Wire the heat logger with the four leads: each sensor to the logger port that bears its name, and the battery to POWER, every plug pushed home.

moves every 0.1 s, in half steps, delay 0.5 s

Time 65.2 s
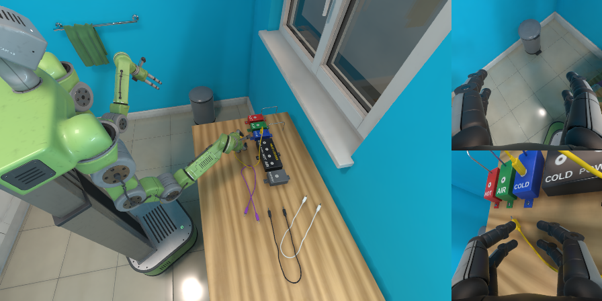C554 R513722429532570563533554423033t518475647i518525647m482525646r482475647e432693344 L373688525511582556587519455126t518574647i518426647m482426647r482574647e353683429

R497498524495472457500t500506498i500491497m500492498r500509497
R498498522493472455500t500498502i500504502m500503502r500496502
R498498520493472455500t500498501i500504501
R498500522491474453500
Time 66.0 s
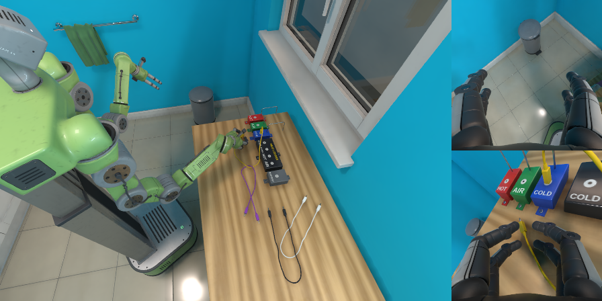C554 R513722435539562568563535431020t518481645i518517645m482519645r482483645e430695344 L373688525511582556587519455126t518574647i518426647m482426647r482574647e353683429

R502516504t500512496i500483494m500482493r500518493
R502506502502500498500t500504500i500497500m500496500r500504500
Ri500499502m500500502r500500502
Rt500500502i500501503m500507503r500498503
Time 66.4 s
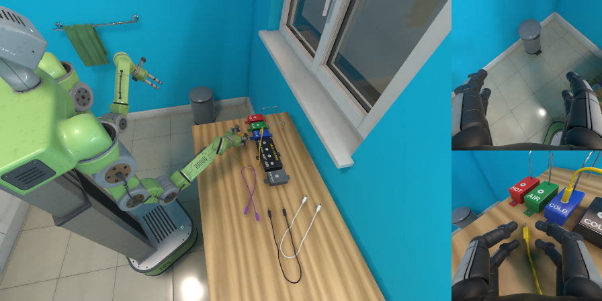C554 R513723440545553572582508443028t518478647i518522646m482522647r482478647e428697343 L373688525511582556587519455126t518574647i518426647m482426647r482574647e353683429

Rt500503501i500498501r500501502
Rt500504500i500496500m500504501r500503501
Rt500505500i500495500r500504501
R500504498t500505500r500505500
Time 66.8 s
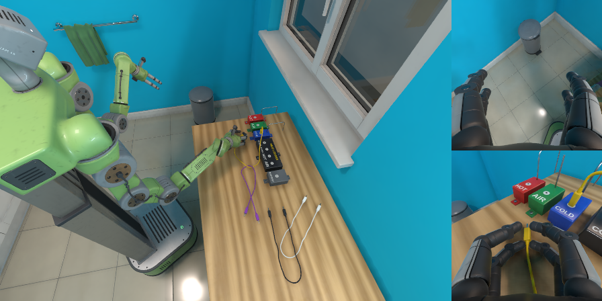C554 R513726442546550573584500446009t518487644i518512643m482511643r482490643e428698343 L373688525511582556587519455126t518574647i518426647m482426647r482574647e353683429

Rt500504500i500495500r500505500
Rt500505500i500495500r500506499
Rt500503500m500499500r500504499
Rt500512494i500483491m500481493r500519490
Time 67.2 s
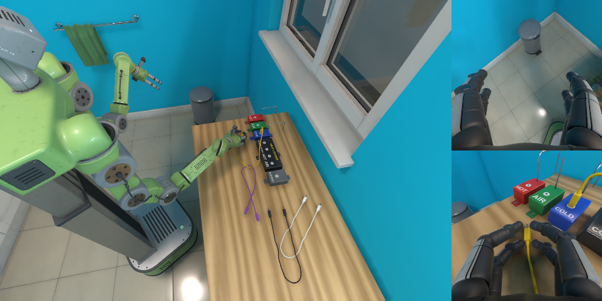C554 R513725442547549573584500446009t518488646i518513646m482517646r482489646e428698343 L373688525511582556587519455126t518574647i518426647m482426647r482574647e353683429

Rt500517491i500476486m500474489r500525486
Rt500509495i500486493m500487495r500512494
Rt500518490i500473484m500474487r500525485
Rt500528481i500461470m500461474r500538471
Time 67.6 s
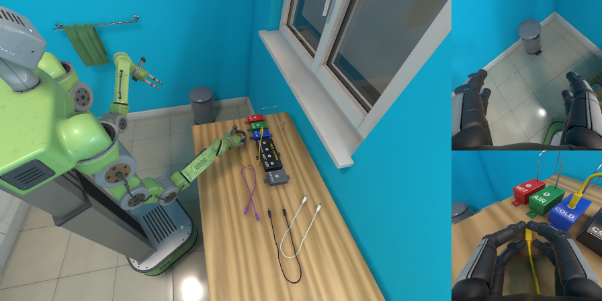C554 R513725443547549574584500446000t518493647i518508647m482517647r482492647e428698343 L373688525511582556587519455126t518574647i518426647m482426647r482574647e353683429

Rt500530479i500459467m500459471r500540468
hold
R498500498
R498498498
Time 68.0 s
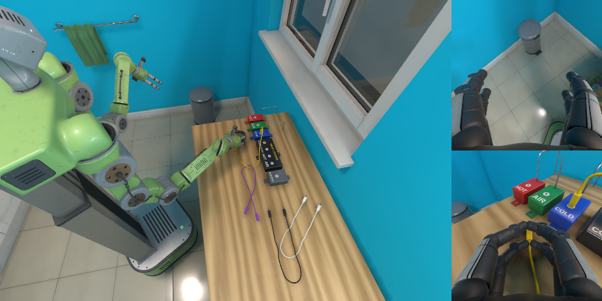C554 R513725442547549573584500446000t518495646i518506646m482513645r482497645e428698343 L373688525511582556587519455126t518574647i518426647m482426647r482574647e353683429

R498496498
R500492498
R500470496498500500500
R502442496494498495500
R507418495478492478500
R509412493462484460500
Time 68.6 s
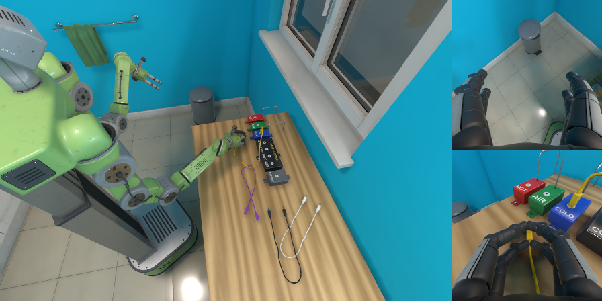C554 R513725442547550573584500446000t518496645i518505646m482513645r482497645e428698343 L373688525511582556587519455126t518574647i518426647m482426647r482574647e353683429

R511416493451478454500
R513428491444476456500
R517440492442474459500
R519448490440474463500
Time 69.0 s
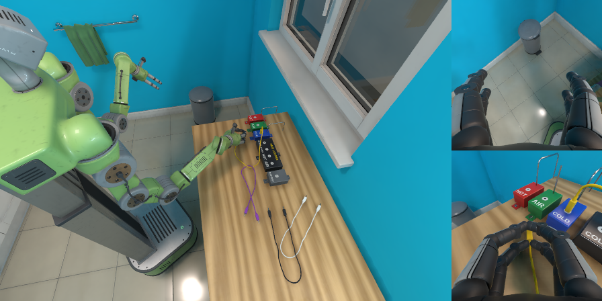C554 R513720442547550573585498447000t518496645i518505646m482513645r482497645e428697344 L373688525511582556587519455126t518574647i518426647m482426647r482574647e353683429

R526458487439474467500
R530464485437472471500
R534472484436470475500
R536476482434470479500
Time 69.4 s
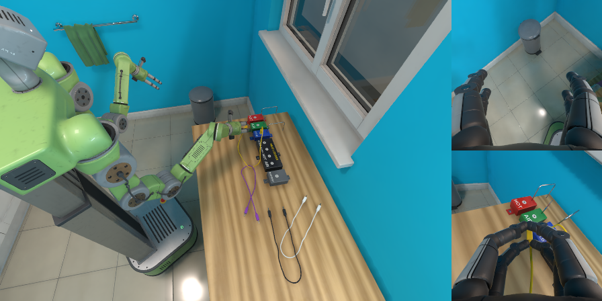C554 R515705441553555564585463462000t518496645i518505646m482513645r482497645e431693348 L373688525511582556587519455126t518574647i518426647m482426647r482574647e353683429

R541482478433470485500e541462547
R543486478435470489500e543458547
R547492475434470493500e545454545
R549496475432468497500e546448543
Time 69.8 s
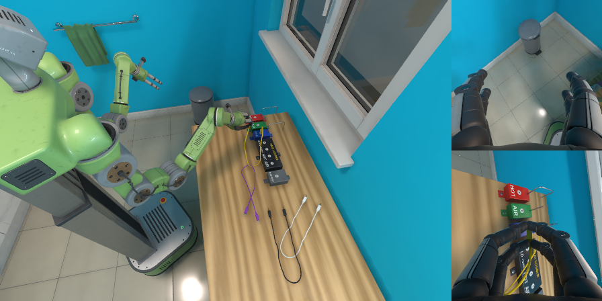C554 R520696438558565549574433501000t518496645i518505646m482513645r482497645e438686357 L373688525511582556587519455126t518574647i518426647m482426647r482574647e353683429

R547510473433468503500e544450541
R543526475435468507500e540452539
R526550483439470509500e528464537
R507564491443472510500e516476536
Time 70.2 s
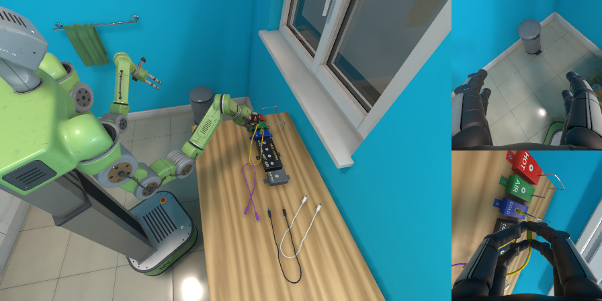C554 R529692434560576526556437553000t518496645i518505646m482513645r482497645e446678366 L373688525511582556587519455126t518574647i518426647m482426647r482574647e353683429

R492562499463482508500
R490546501
R494524499498498500500
hold
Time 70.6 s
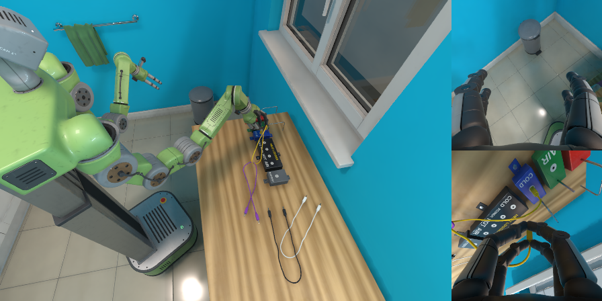C554 R540694428556583501539472588000t518496645i518505646m482513645r482497645e455668374 L373688525511582556587519455126t518574647i518426647m482426647r482574647e353683429

hold
hold
R498508496500502502500
R499518494500502504500
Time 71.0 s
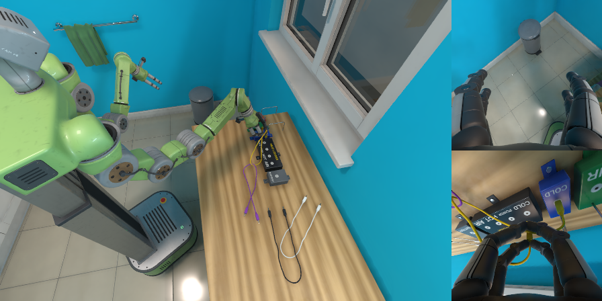C554 R540706427553584485528500596000t518496645i518505646m482513645r482497645e456666379 L373688526511582556587519455126t518574647i518426647m482426647r482574647e353683430

R499520494500500504500
R498514496
R498510496
R498508498
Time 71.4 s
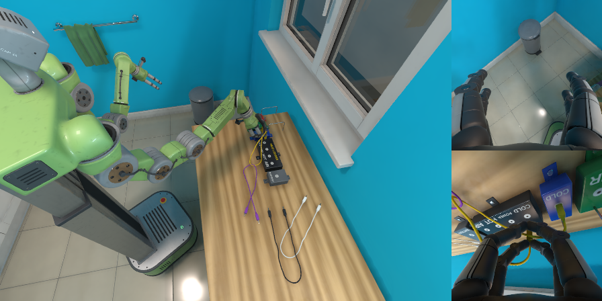C554 R540707427553583485527500596000t518496645i518505646m482513645r482497645e456666379 L373688525511582556587519455126t518574647i518426647m482426647r482574647e353683430

R498506498
R500506498
R500506498
R498508498
